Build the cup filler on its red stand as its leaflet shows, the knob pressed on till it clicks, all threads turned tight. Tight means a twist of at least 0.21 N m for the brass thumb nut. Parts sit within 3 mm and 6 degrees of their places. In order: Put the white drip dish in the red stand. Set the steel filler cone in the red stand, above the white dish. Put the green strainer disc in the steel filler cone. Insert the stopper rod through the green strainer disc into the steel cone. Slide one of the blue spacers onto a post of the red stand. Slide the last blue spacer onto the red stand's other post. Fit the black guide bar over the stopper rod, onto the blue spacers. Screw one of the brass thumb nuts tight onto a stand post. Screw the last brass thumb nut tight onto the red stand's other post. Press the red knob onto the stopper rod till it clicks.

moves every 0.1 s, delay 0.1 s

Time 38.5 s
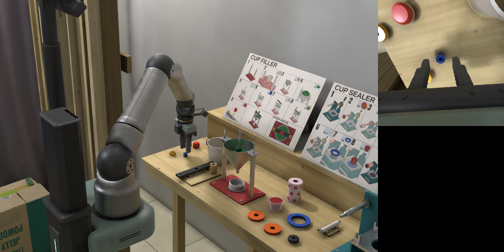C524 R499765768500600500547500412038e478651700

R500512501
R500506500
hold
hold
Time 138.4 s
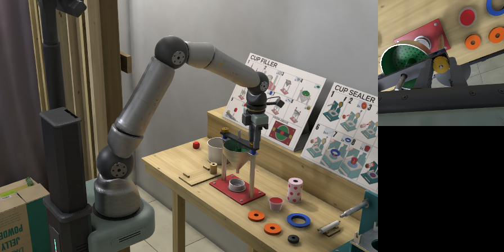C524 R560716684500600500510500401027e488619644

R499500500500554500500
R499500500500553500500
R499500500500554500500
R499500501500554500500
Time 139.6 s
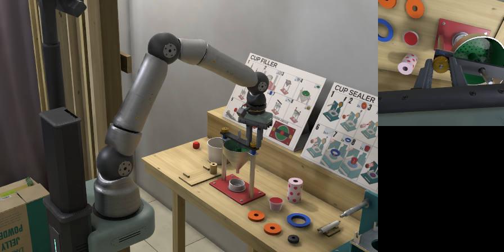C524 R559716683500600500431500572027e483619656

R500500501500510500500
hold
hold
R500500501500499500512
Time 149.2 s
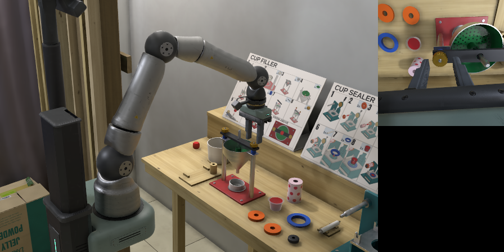C524 R559707685500600500435500576039e479617654

R484485534500493501511
R480496543501492501500
R478503546501491500500
R478509547501490500500
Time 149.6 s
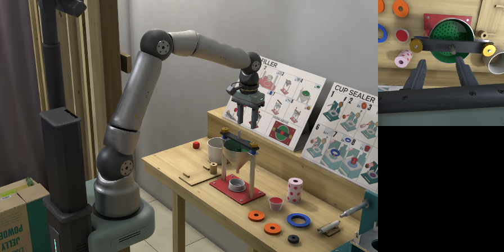C524 R552702701500600501427499569050e476618658

R478512547501489500500
R479514546502488500500
R478515546502487500500
R479517545502487499500
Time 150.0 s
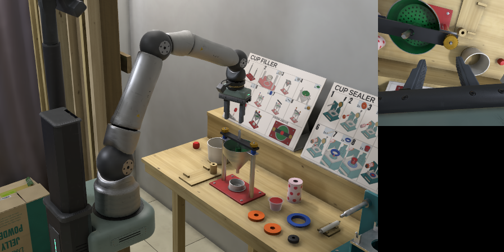C524 R542708722499600503416498554050e476621667

R479518544502487499500
R479519545502487500500
R479520544501487500500
R479522544502487499500
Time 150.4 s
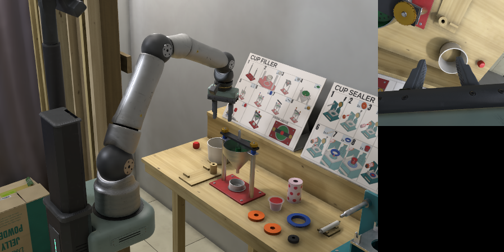C524 R533716742499600505407498536050e477628677

R480522543502487499500e505519522
R480523543502487500500
R481525542502488500500
R480527541502488499500
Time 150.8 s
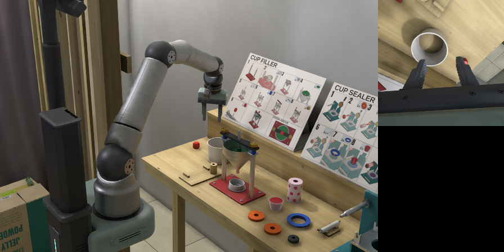C524 R524727762499600507401498517050e479637688

R481528540502489499500
R482530539502490499500
R483534536501490499500
R485537531501492499500
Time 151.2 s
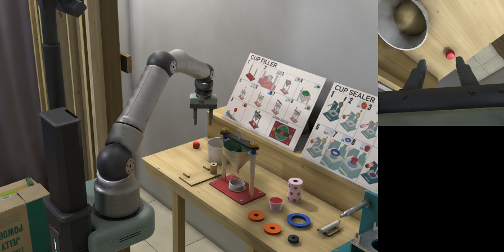C524 R516740780499600509400499500050e479652700

R488538525502493499500
R493530515501495500500
R497521507501497500500
R499510502
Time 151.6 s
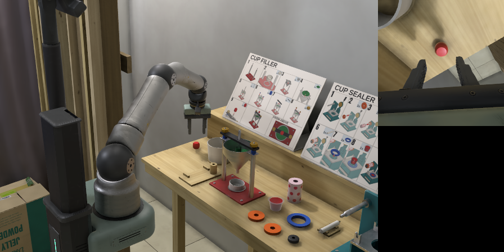C524 R511755789499600509401500490050e479662707

hold
hold
R501500500
R501502500
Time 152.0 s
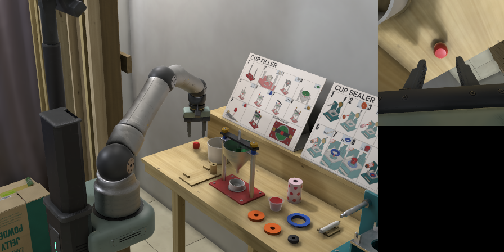C524 R511756789499599510401500489050e479663707

R501510499
R500518499
R500523499
R500523500
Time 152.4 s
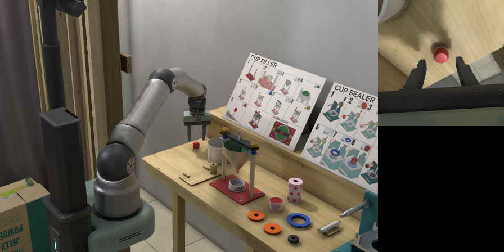C524 R511763789499599510401500490050e479666708

R500519500
R500513500
R500506500
hold
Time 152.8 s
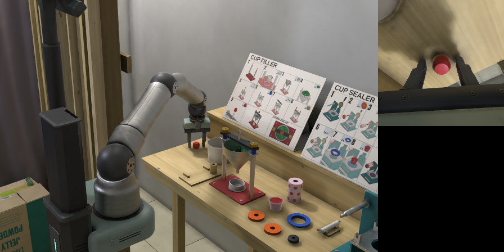C524 R511769789499599510401500490050e480669709

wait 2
R500500500499500500460
R500500500499500500460
R500500500500500500460
hold
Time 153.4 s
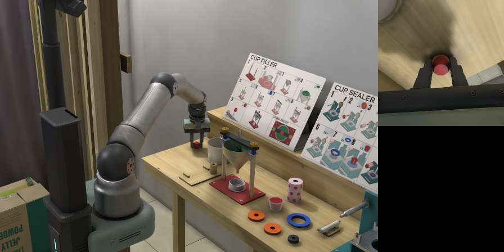C524 R511769789499600509401500489029e480670709

hold
hold
R500491500
R500481499
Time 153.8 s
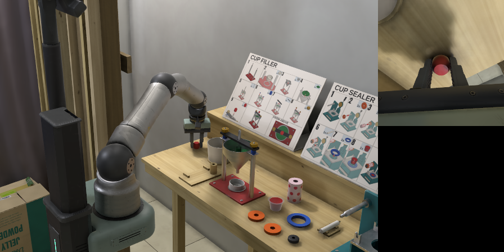C524 R511768789499600510401500490029e480669709

R503468493500502500500
R506459485500504500500
R510456476500506500500e502461478
R513459470499507500500
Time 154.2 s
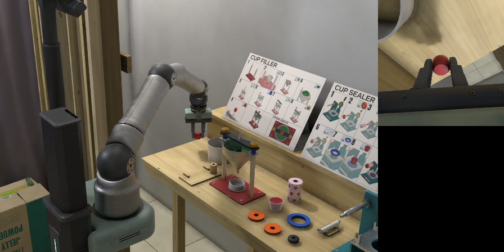C524 R514751782500599510400500495029e479655702

R515462465499507500500
R515465463499507500500
R517467461499508500500
R518469460500509501500
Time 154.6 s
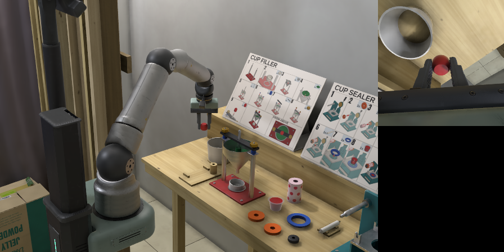C524 R521735766501600509400500507029e478639690

R517470459500509501500
R517471459499509500500
R518472459499509500500
R518473458500509500500
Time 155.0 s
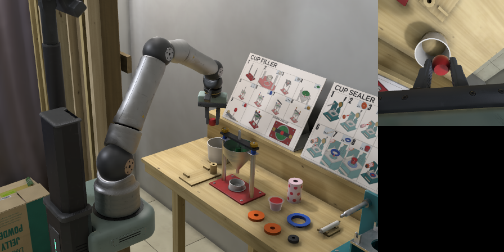C524 R528722747502600509402500521029e476627676

R519474457500509500500
R518474457499509500500
R519475456499509500500
R518476456500508500500
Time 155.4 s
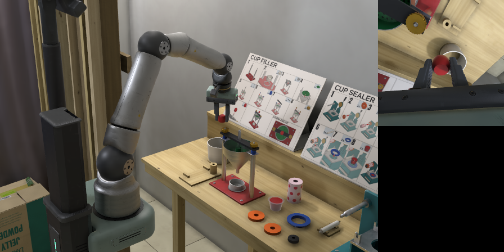C524 R536710728503600509406500534029e474619664

R519476456500507500500
R519478456500507500500
R519481457500506500500
R517484460499505500500
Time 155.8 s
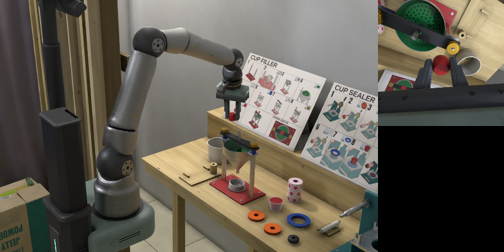C524 R545700708504599509410500544029e471614653

R512492471499503500500
R507500484500502500500
R504502493500501500500
hold
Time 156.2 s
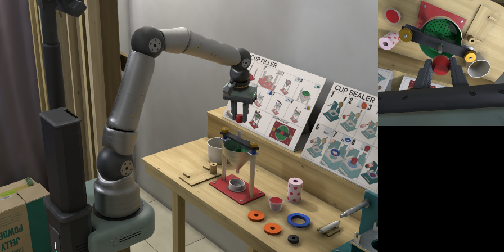C524 R548699699504600509412500547029e471613650

hold
hold
R499508500
R499515500
R500515501
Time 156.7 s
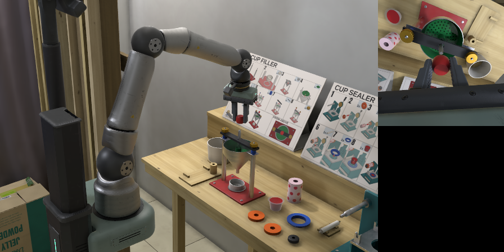C524 R548701699505600509412500547029e472614651

R500513500
R500511500
R500509500
R500508500
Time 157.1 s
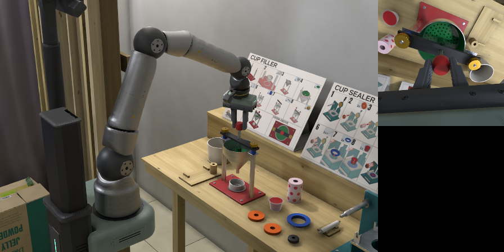C524 R548707699505600509412500547029e473614652

R500507500
R500506500
R500504500
R500502500
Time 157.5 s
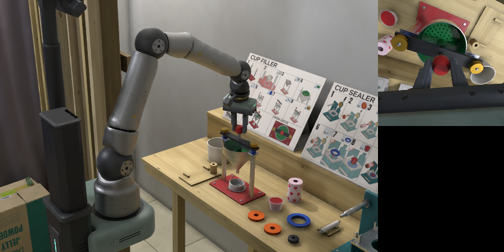C524 R548709699505600509412500547029e473615653

hold
hold
R500502500500500500517
hold
hold
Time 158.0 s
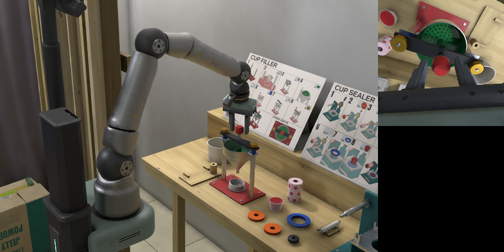C524 R548710699505600509412500547046e473615653

R500500500
R500496500498500501500
R500489500496500502500
R500485500495500502500
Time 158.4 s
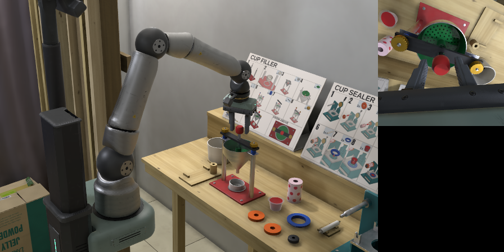C524 R548708699503600506412500547046e474615653

R500484500494500503500
R499487500495500502500
hold
hold
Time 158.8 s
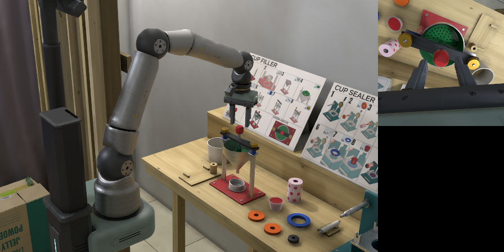C524 R548702699501600499412501547046e474616655

hold
hold
R500500500500500501460
R500500500500500501460
R500500500500500500468
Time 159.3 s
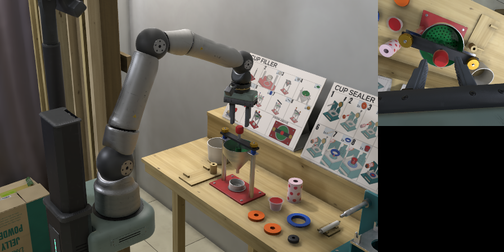C524 R548702699500600499412500547017e474616655

hold
R500502500
R501505500
R501507500
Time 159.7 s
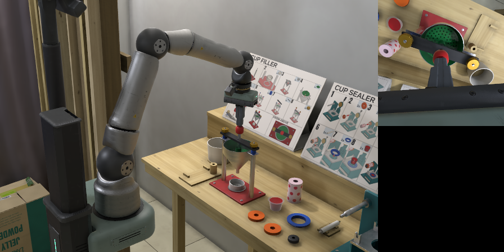C524 R548703699500600499412500547000e474616655

R500507500501500500500
R500508500
R500511500
R500514500
